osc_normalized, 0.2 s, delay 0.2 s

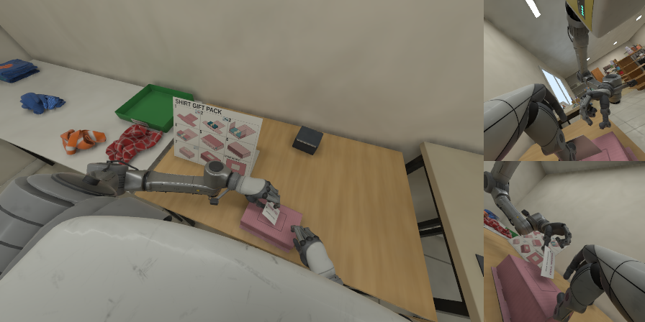R 278 -107 93, 55 45 -71, 55 44 71, 17, tips 16 26 122, 18 70 124, 7 47 80, -11 44 72. L 322 -13 157, -6 -73 -68, -8 68 -73, 28, tips 12 -11 130, 19 -63 124, 7 -47 80, -11 -43 71. Base. Head 21 56. Camera 119 25 706, 52 20 -83, 36 -93 0

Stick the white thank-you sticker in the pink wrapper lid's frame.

[-0.002, 0.001, -0.050, 0.000, 0.000, 0.000, 0.87, 0.003, 0.012, 0.000, -0.001, -0.020, 0.000, 0.000, 0.000, 0.000, 0.000, 0.000, 0.000, -0.001, -0.017, -0.061, -0.011, 0.003, -0.001, 0.55, 0.004, -0.018, -0.009, 0.003, 0.009, 0.001, 0.000, 0.000, 0.000, 0.000, 0.000, 0.000, 0.000, 0.000, 0.000, 0.000, 0.000]
